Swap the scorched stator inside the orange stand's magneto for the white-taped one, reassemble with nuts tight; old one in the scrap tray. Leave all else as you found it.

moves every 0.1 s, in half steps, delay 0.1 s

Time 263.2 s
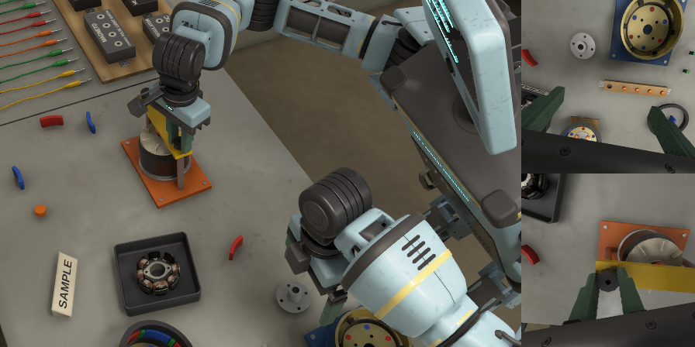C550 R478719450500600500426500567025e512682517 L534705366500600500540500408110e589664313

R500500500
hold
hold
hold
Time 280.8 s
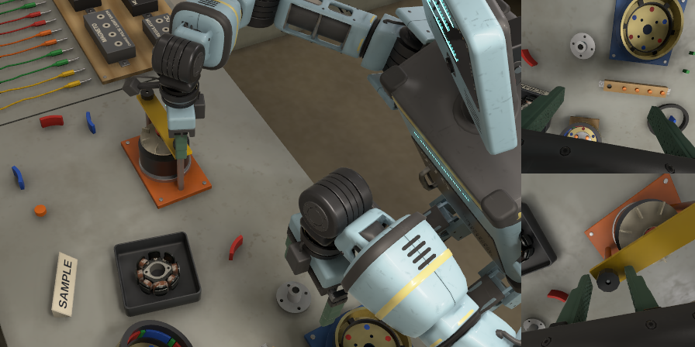C550 R478720450500600500465500594044e512679517 L534706366500600500540500408110e589664313

R500498500500446500460
R500500500500474500460
R500502500500492500461
hold
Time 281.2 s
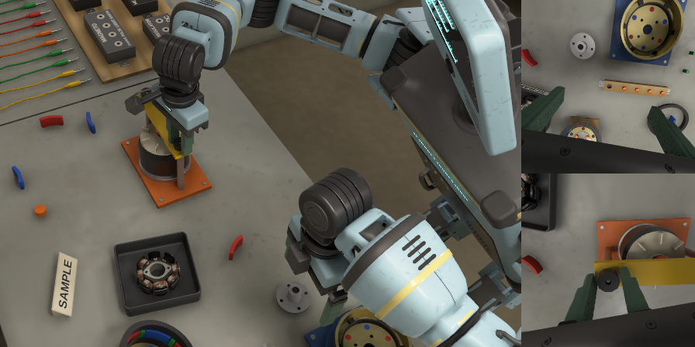C550 R478720450500600500435500576025e512680517 L534705366500600500540500408110e589664313

R500500500500504500500
R500500500500538500500
R500500500500582500500
R500500500500606500500e500494500
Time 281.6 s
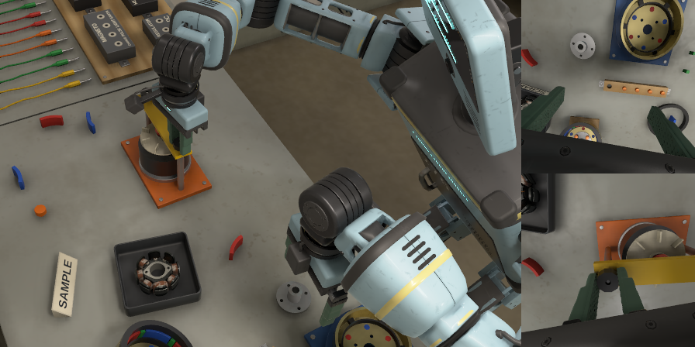C550 R478720450500600500460500592025e512680517 L534706366500600500540500408110e589664313

R500500500500612500500
R500500500500612500500
R500500500501612502500e500496500
R500500500501612502500
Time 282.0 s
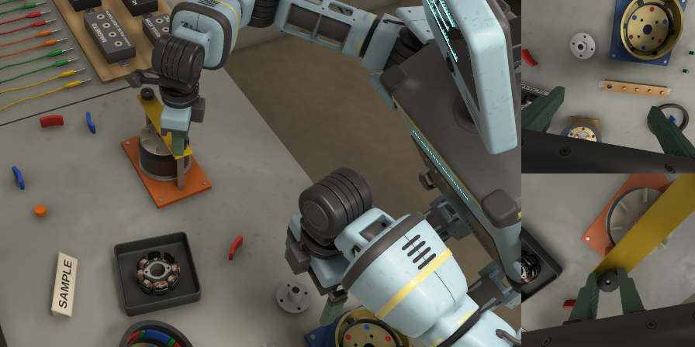C550 R478720450500600500532500595025e512679517 L534706366500600500540500408110e589664313

R500500500501612502500e501492502 Le500502500
R500500500501610502500
R500500500501612502500
R500500500501612502500e503490501
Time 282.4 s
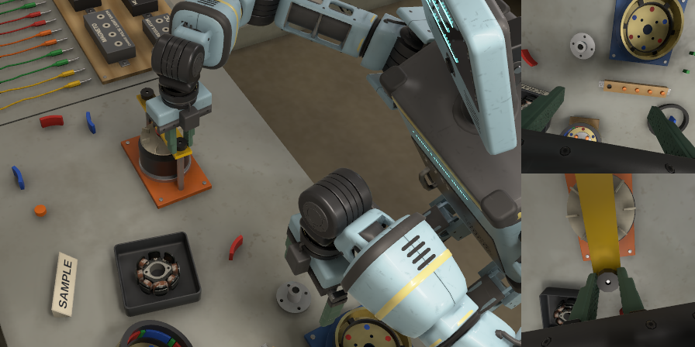C550 R478720450501600500592499539025e512678517 L534706366500600500540500408110e589664313

R500500500501612502500
R500500500501612502500
R500500500501612502500
R500502500501612502500e501494502
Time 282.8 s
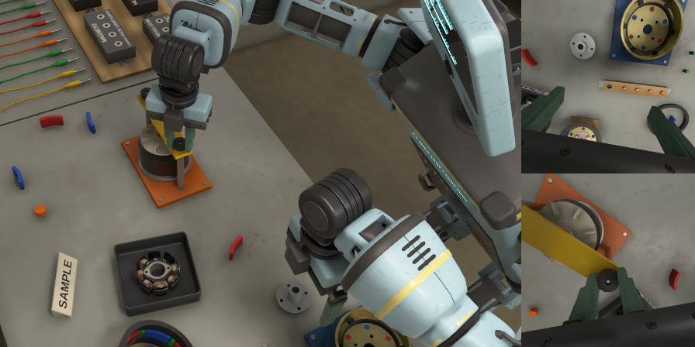C550 R478720450501600499590499457025e513677517 L534705366500600500540500408110e589665313

R500502500501612502500
R500502500501612502500e502488499
R500502500501612502500
R500502500501612502500
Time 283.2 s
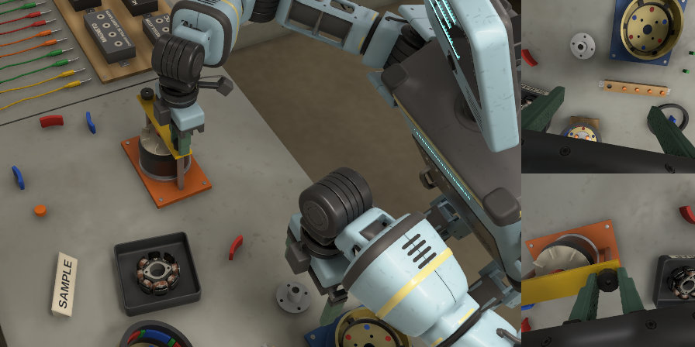C550 R478720450501600499528499404025e513676518 L534706366500600500540500408110e589664313

R500502500501610502500
R500502500501586502500e500490496
R500502500501556502500
R500502500501538502500
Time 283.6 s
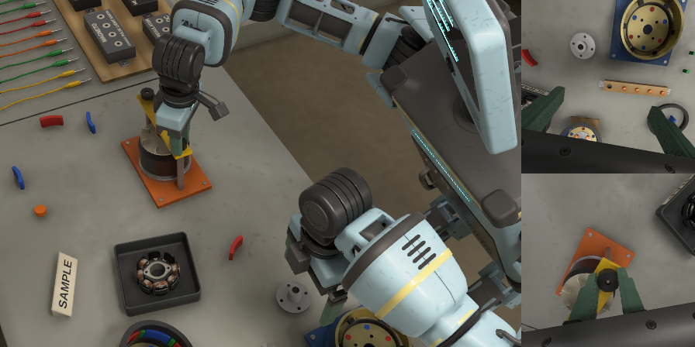C550 R478720450500600499456499410025e513675518 L534706366500600500540500408110e589664313

R500502500503534501500
R500500500501534502500
R500500500500534500500
R500500500500536500500
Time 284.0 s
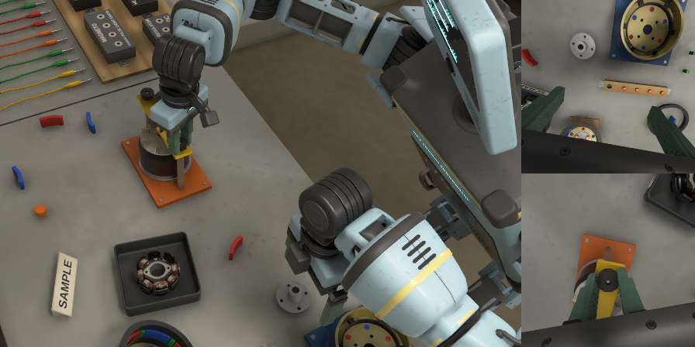C550 R478720450500600499437500422025e513675518 L534706366500600500540500408110e589664313

R500500500500534500500
R500500500500524500500
hold
hold
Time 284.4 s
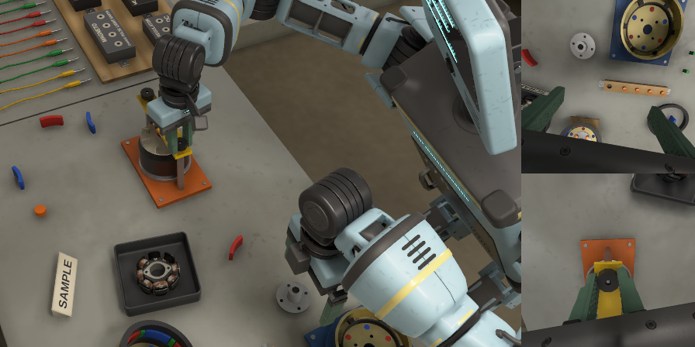C550 R478720450500600500423500436025e513675518 L534706366500600500540500408110e589664313

R500500500500502500519
hold
hold
hold
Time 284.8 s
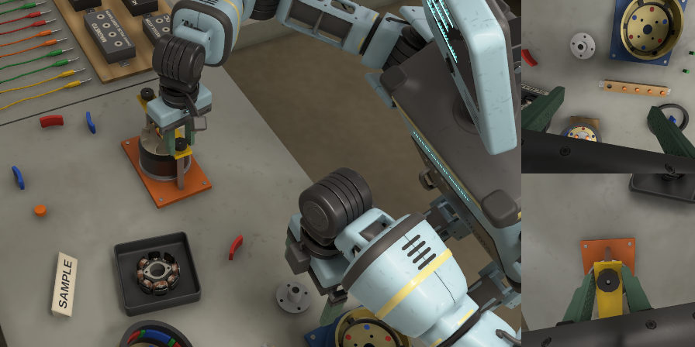C550 R478721450500600500422500437044e513675518 L534706366500600500540500408110e589664313

R500500500500498500500
R500490500500490500500
R500476500502478499500
R503462501503464501500e502482496
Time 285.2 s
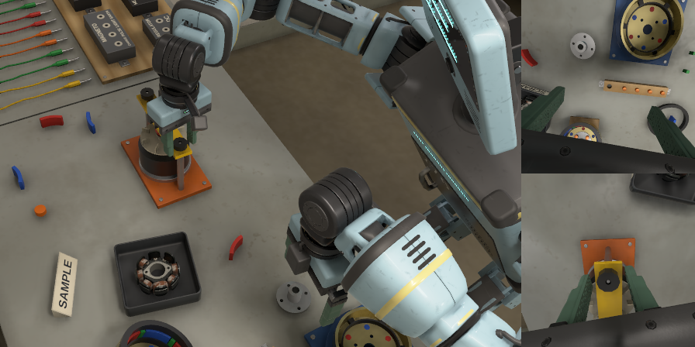C550 R478719450500600500426500433044e513674517 L534706366500600500540500408110e589664313

R509454504500450500536e505476501
R524440509500428500500
R539428514502410499500
R547422516502400499500
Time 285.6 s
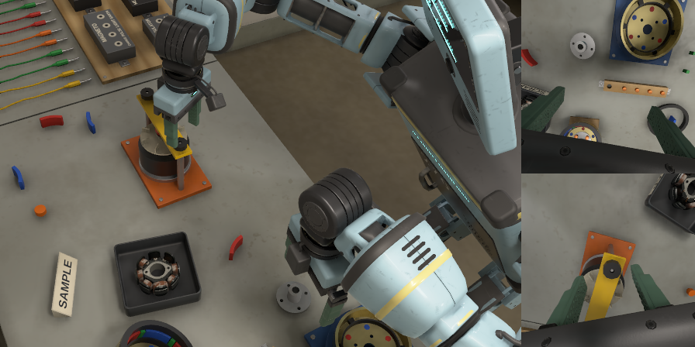C550 R482707452500600500463500407074e515669519 L534706366500600500540500408110e589664313

R549428515501402497500e513474513
R539448512499424498500
R527470510500450500500
R513488506502474499500
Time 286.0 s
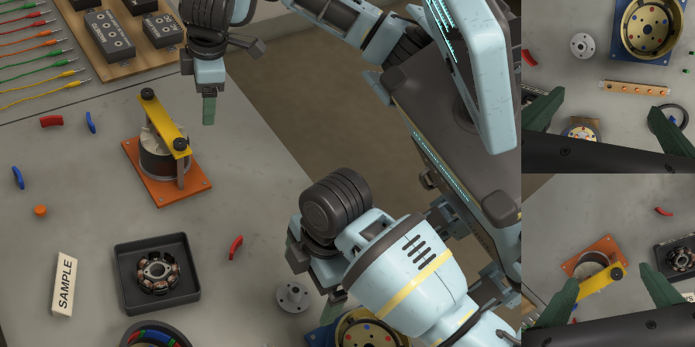C550 R491694455500600500526500403080e517666522 L534705366500600500540500408110e589664313

hold
hold
R500500500500500500500
hold
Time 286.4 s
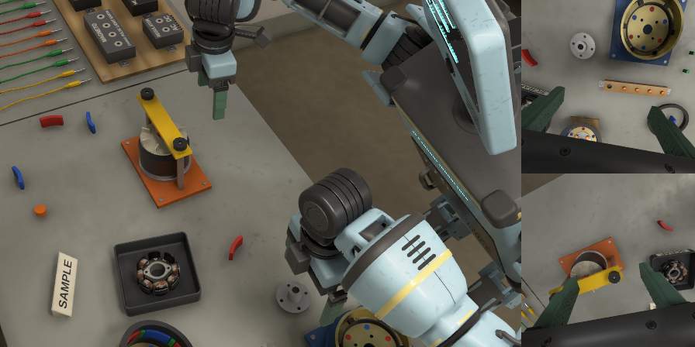C550 R492693455500600500533500406080e517665522 L534706366500600500540500408110e589664313

hold
hold
hold
hold
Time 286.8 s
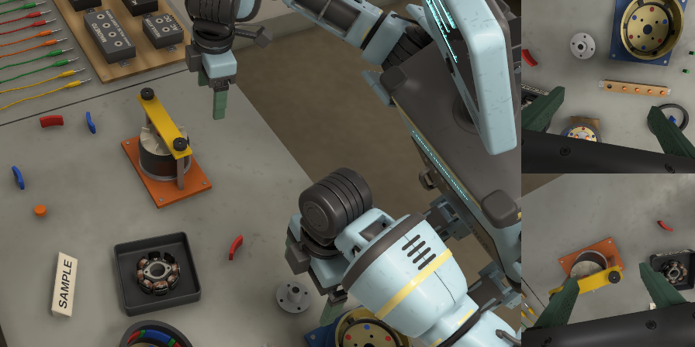C550 R492693455500600500533500406080e517665522 L534706366500600500540500408110e589664313

hold
hold
hold
hold
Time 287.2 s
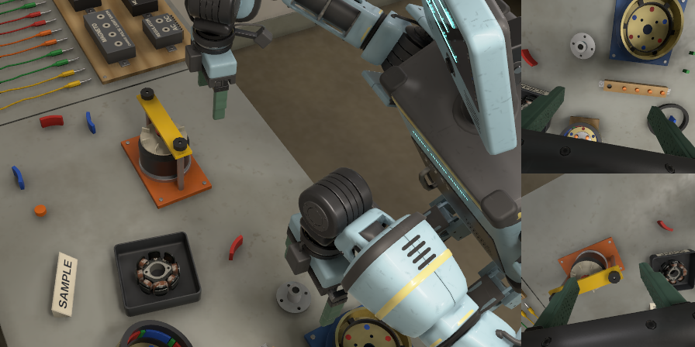C550 R492693455500600500533500406080e517665522 L534706366500600500540500408110e589664313

done
